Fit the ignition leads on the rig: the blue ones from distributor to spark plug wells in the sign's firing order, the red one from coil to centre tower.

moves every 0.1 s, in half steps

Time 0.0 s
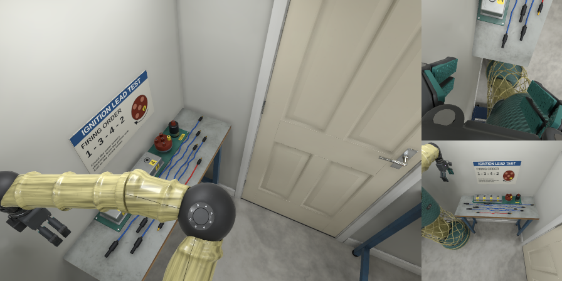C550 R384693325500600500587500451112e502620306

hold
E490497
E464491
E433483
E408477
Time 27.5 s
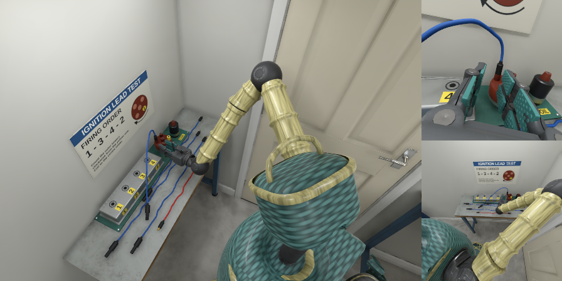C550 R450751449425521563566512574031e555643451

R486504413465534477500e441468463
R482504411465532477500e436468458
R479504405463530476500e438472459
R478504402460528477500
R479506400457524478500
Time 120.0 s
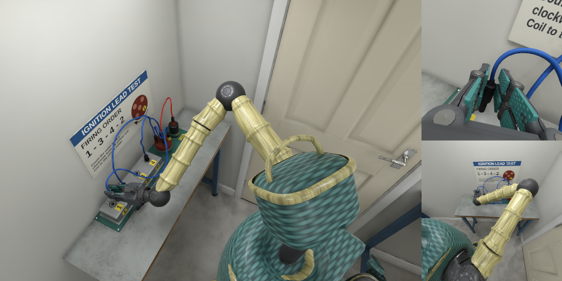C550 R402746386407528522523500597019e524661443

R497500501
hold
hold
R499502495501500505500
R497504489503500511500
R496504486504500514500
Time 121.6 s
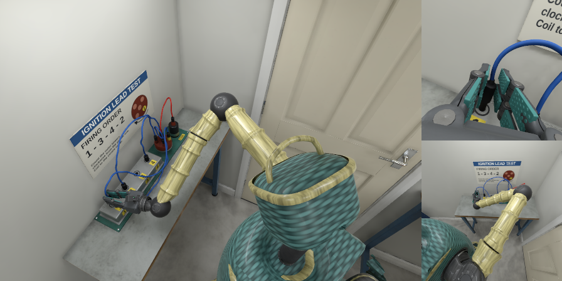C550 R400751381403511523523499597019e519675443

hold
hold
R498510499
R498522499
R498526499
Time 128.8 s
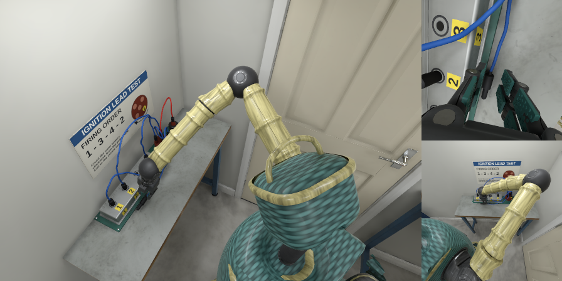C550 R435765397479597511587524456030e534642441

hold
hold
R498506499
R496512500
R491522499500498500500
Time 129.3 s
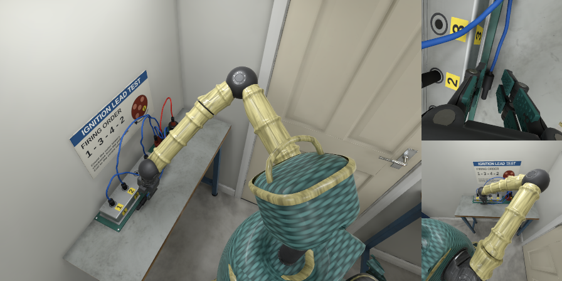C550 R434766397479597511587524456030e533643441

R489530498500496500500
R488536500500494500500
R490534501500494500500
R495530501500496500500
R495522501
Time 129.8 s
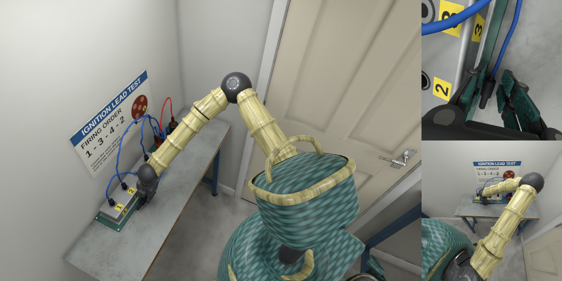C550 R432775397479597510589523460030e528650441

R496514500
R497508501
R499504502
R500502500500500500470
hold
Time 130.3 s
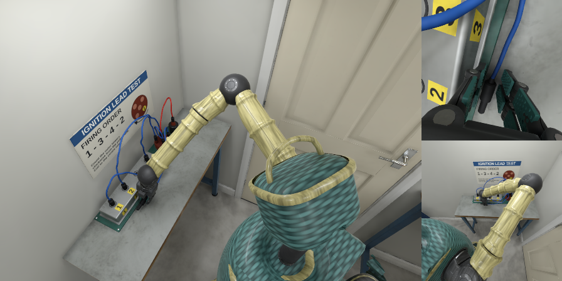C550 R431777397479597510589524460024e527651441

hold
hold
hold
hold
R505488499
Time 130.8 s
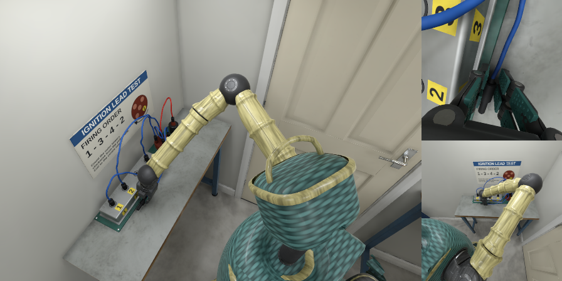C550 R431777397479597510589524460020e527651441

R512472495503498502500
R518452492513490505500
R524440491523480509500
R524442495532474509500
R523450504538472510500e506436469
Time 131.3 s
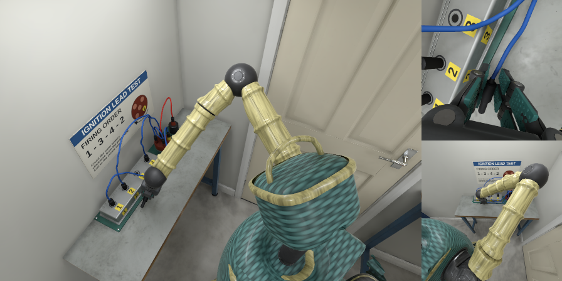C550 R437763396469592524591536481020e531637437

R521454515542470511500e506444469
R520456521543470509500
R521458528543470506500
R521458535543470506500
R519462543543468506500
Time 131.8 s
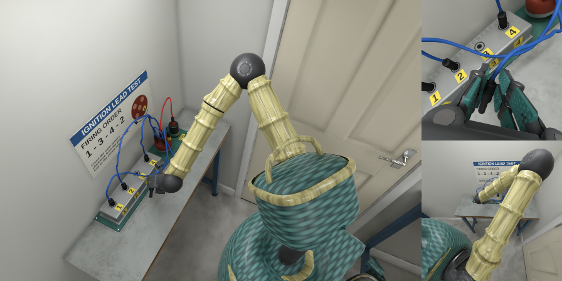C550 R443752403451574546587542525020e534623429

R513464549541466505500
R501466554538464506500
R488468553536462505500
R474474549534460506500
R463480543531458506500
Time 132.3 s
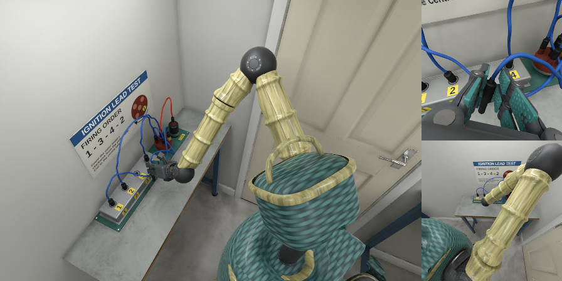C550 R440743418430554547568530567020e542617430

R456486537530456508500e528526535
R454492531527456509500e529538542
R455498525527456509500e527546546
R457502521528458512500e524552546
R460506516525462512500e519556543
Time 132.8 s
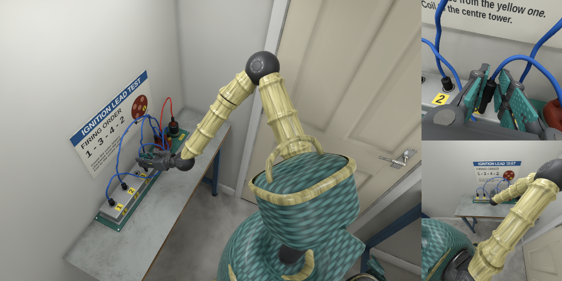C550 R427742425411537527533512594020e549627439

R463510511522468510500e515556539
R467514509518476508500
R469518505514480508500
R474516501509486505500
R483512502505494503500
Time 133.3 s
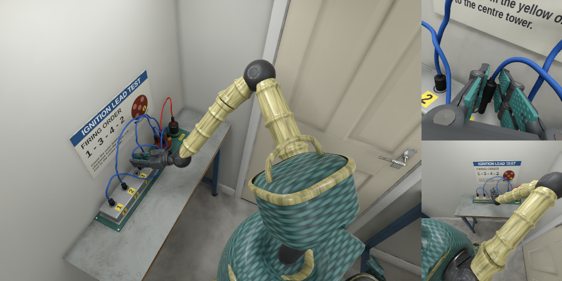C550 R419746427405528513514500599020e549639447

R493504500502498501500
hold
R500500500
hold
hold
hold
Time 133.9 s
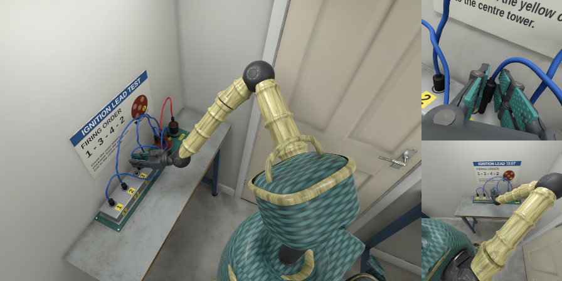C550 R419746427405528513514500599020e549641447

R500500496501500505500
R501502491504500514500
R502504489503498518500
R502506489502498520500
R503504488504500521500
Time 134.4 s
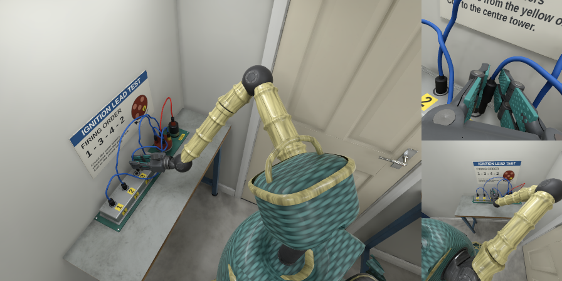C550 R419747425402516513513500599020e549649451

R501504487504500521500
R502506489502500517500
R502506492502500513500
R501504494501500510500
R500506496501498505500
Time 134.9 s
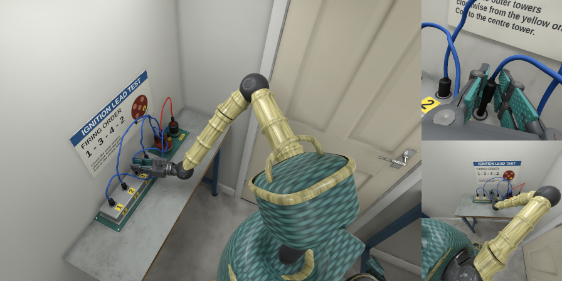C550 R420748422401501514514499599020e548660454

R499508497
R498512499502500501500
R500514500
R500518500
R497522501
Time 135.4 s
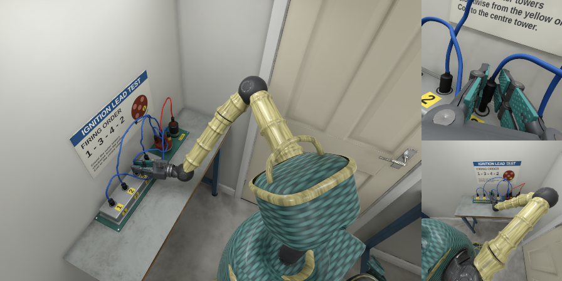C550 R420752422401500513513498599020e547663455

R498522499
R498526499
R497534501
R497536501498500496500e495526504
R497544501497500494500
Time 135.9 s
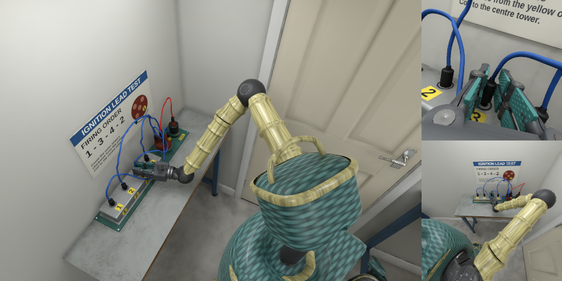C550 R420755422401498514514498599020e546667455

R496552500
R496552500497498489500
R496540500
R497536501
R497520501500500493500
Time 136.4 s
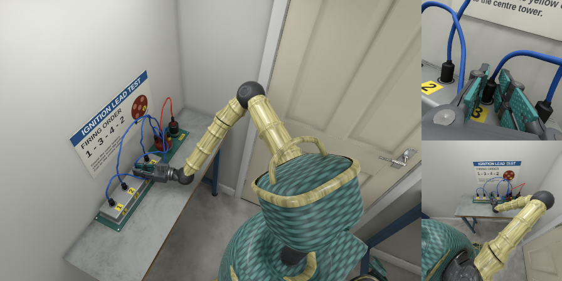C550 R420757422401498513513499599020e546669456

R496504500500500496500
R496498500
R496494500
hold
hold
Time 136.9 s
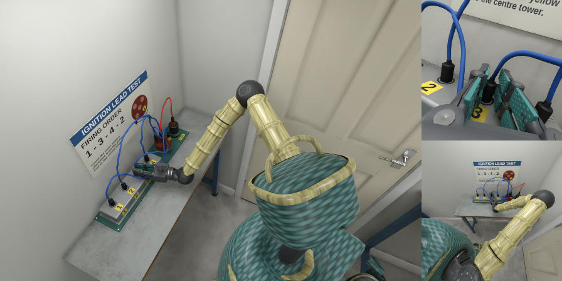C550 R420757422401499513513499599020e546668455

R500500500500500500500
hold
hold
hold
R500500500500500500510
hold
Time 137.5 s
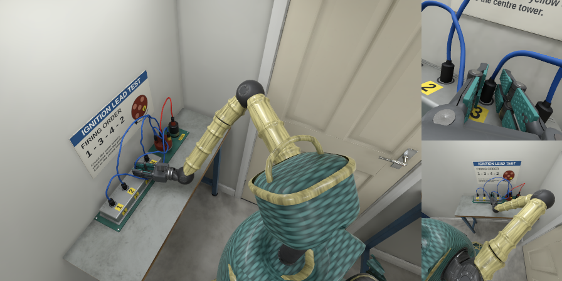C550 R420757422401499513513499599031e546668456

hold
hold
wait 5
R499502497
hold
hold
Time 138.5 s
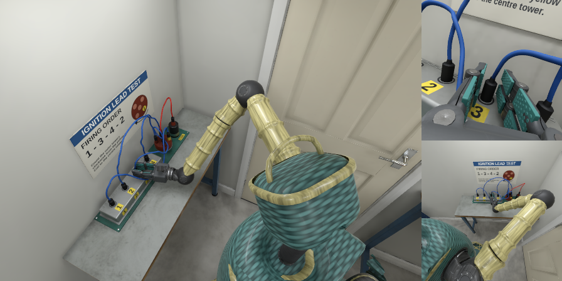C550 R420758422401500513513499599030e546668455

hold
R510496499
R525492496
R551490492
R572488491499502497500
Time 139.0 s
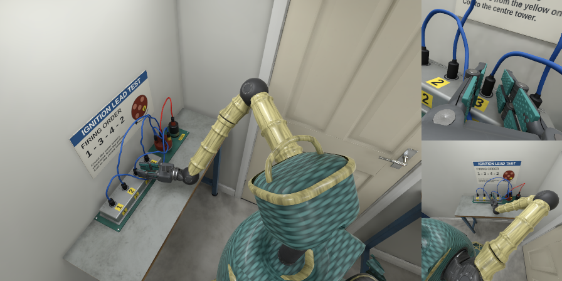C550 R428756421401500514514499599030e550666457

R588478489495510488500
R594466490491520479500
R588452489490528473500
R578444490489532471500
R565446492491530472500e528394463
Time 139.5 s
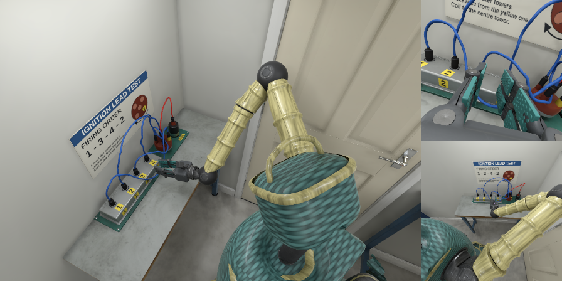C550 R452745418409523534535502594030e563645454

R555450493492526474500e524402459
R544458496493522480500e517416459
R534466494496518484500e509432464
R521478496497512489500e504452472
R512486500497508494500e501470482
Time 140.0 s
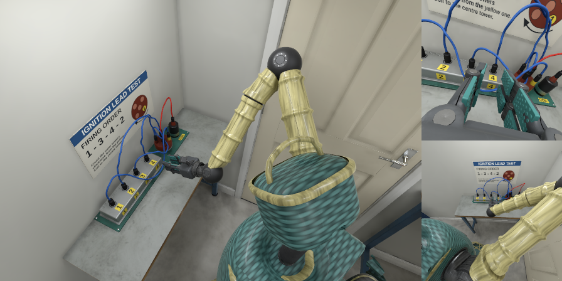C550 R462736417420538546550500587030e568625444

R504494500e501486491
Re499496497
hold
hold
R501500498
hold
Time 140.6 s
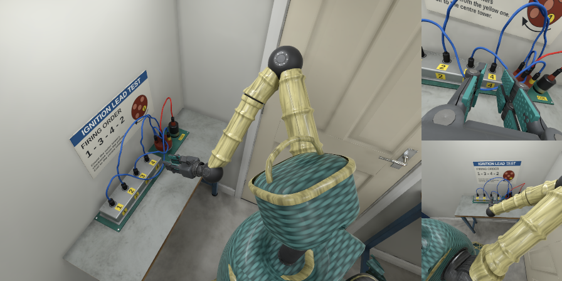C550 R462735417421539547551500586030e568623443

hold
hold
hold
hold
hold
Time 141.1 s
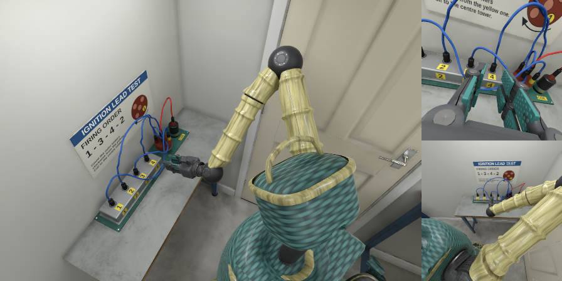C550 R462735417421539547551500586030e568623443

hold
hold
hold
hold
hold
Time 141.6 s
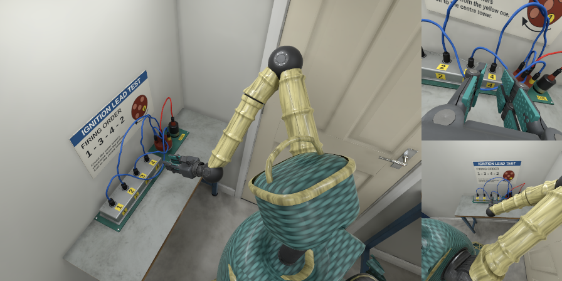C550 R462735417421539547551500586030e568623443

done
